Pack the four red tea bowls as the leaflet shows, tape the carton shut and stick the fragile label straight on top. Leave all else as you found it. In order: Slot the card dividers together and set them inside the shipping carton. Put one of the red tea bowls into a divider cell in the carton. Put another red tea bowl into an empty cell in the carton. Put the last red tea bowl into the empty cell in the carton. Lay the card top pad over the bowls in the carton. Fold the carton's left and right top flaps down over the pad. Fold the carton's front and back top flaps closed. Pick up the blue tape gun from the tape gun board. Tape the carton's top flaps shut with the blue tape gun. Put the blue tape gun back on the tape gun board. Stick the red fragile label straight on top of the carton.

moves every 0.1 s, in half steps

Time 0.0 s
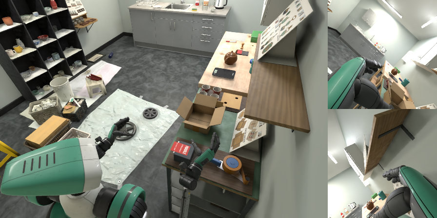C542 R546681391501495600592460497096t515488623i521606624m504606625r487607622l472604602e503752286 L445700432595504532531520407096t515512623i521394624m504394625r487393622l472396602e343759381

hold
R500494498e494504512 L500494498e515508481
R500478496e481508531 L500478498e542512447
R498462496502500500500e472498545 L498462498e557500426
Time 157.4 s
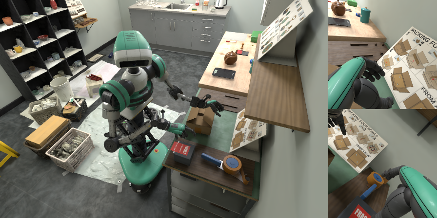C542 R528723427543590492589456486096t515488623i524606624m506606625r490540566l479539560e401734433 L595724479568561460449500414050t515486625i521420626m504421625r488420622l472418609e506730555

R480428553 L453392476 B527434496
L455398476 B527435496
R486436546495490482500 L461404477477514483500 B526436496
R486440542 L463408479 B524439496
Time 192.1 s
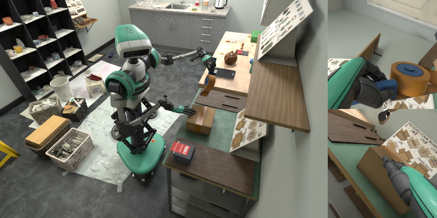C542 R531758513528596504596472501028t555604574i527642599m505652603r483643599l460623585e410739471 L587685559546564438522559578015t524473625i520442626m505445625r488448618l472445609e491703649

R479388515494492492500i501500497 L386450434515510485500e578484435
R482370495497492484500i500503495r500499501 L378458438519510481500t493465486l500501500e576480437
R487370472499492478500m500496503r499504495 L368462433521510477500e576476435
R487380460501490474500i499501499m496517487r499505494 L363454427521510473500e579476429
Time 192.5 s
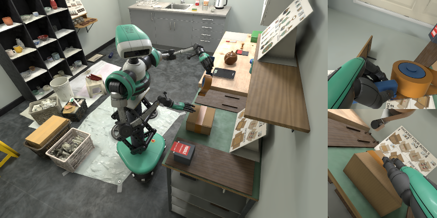C542 R532744504531595500595469502019t555604574i527643596m509634619r483642601l460623585e413737466 L578677544549569447525547585016t521474625i522443626m505444625r488446619l472446609e496691652

R483384461503488472500i499500501m495520483 L362462431517510475500t493464486l501501500e581492417
R481386463503488470500m496515487 L381474458513512478500e575510415
R481386469503486470500m498507493
R479386473501486470500 L418482507t493463485i498522489l501502499
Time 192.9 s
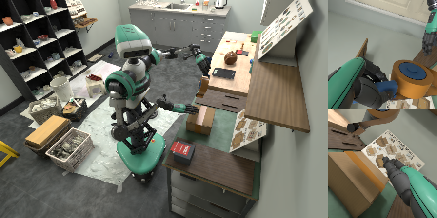C542 R534733486539592501592461503029t555604574i526643597m504653603r482644598l460623585e409731455 L572674536551570451526542587016t520475625i522444626m505445625r488446619l473446609e499686650

R473388477501486470500
R463406479
R451430476503484480500
R441452476503484486500e527474473 Lt494463485i501523489m500505497l502501500
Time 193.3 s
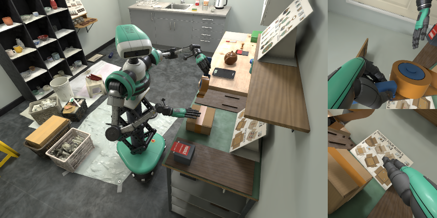C542 R533727467543590501590457503029t555604574i526643597m504654602r482644598l460623585e401722445 L572674536551570450526543587016t518475625i519444625m505445625r488446619l472446609e499687650

R435472484504486492500e527486485 L416484507507512480500
R437484518e544504502
R444488552 Lt493463485l502502499
R447494572
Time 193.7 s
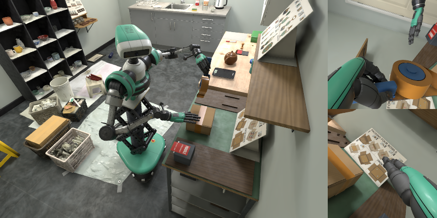C542 R531725457544590501590455502029t555604574i526643597m504654602r482644598l460623585e394717441 L572674536551570451526542587016t517475625i519444625m504444625r488446619l473445609e499687650

hold
hold
hold
R445496576 L414484509
L412486511t492462484i500522489m500505498r501506497l501501499
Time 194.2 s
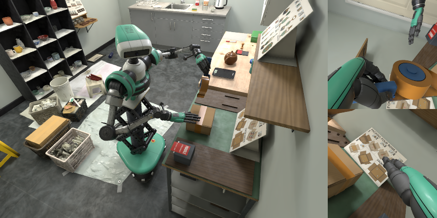C542 R531725457544590501590456502029t555604574i526643597m504654602r482644598l460623585e394717441 L572675536551570451526542587016t517475625i519444625m504444625r488446619l473445609e499687650

R445496576504486498500
hold
Li498519490m500504498
hold
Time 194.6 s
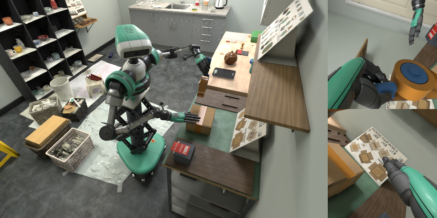C542 R531726458543590501590457502029t555604574i526643597m504654602r482644598l460623585e394717441 L572675536551570450526542587016t515477625i522446625m504444625r488444620l473443609e499686650

hold
Lt495460484i497517492m501503499r501507497 B501497499
B504489497
B508480494
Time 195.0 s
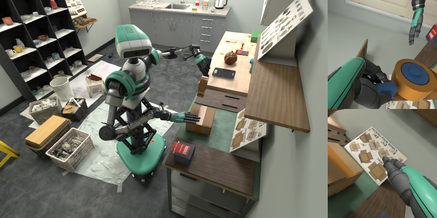C542 R530725456543590500590457502029t555604574i526643597m504654602r482644598l460623585e394717439 L572675535551570450527543586017t514477625i523447625m504444625r488444620l473442609e499686648

B512471491
B515463489
Lt497460484i496516492r501507497l500504499 B518455487
B520449485
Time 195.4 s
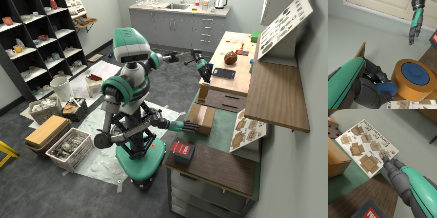C542 R527726436543590499590457499029t555604574i526643597m504654602r482644598l460623585e390717424 L570675512549570449530542586017t514477625i524447625m505444625r488444620l473442610e502686629

B522444483
B523440482
R460492567504486494500 L426486507 B524436481
R464492561 L430486505 B525435480
